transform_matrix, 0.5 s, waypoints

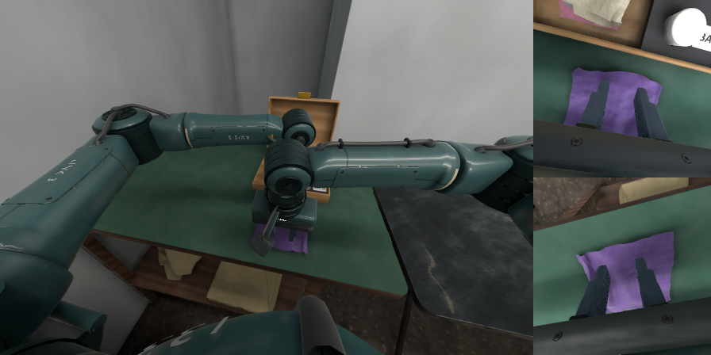R 345 35 57, 16 0 -99, 0 100 0, 31. L 471 34 56, 14 1 -99, 1 -100 -1, 31. Base. Head 13 39. Camera 113 19 405, 76 17 -63, 22 -98 0
right matrix: -0.987 -0.003 0.159 0.345 -0.003 1.000 0.000 0.035 -0.159 -0.001 -0.987 0.057; gripper: 0.031
left matrix: 0.990 0.006 0.139 0.471 0.004 -1.000 0.009 0.034 0.139 -0.008 -0.990 0.056; gripper: 0.031
base: 0.000 0.000 0.000
head: 0.220 0.680

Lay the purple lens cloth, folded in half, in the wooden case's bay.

right matrix: -0.987 -0.004 0.160 0.353 -0.004 1.000 0.000 0.037 -0.160 0.000 -0.987 0.019
left matrix: 0.991 -0.004 0.131 0.474 -0.004 -1.000 -0.002 0.035 0.131 0.001 -0.991 0.017
head: 0.222 0.680
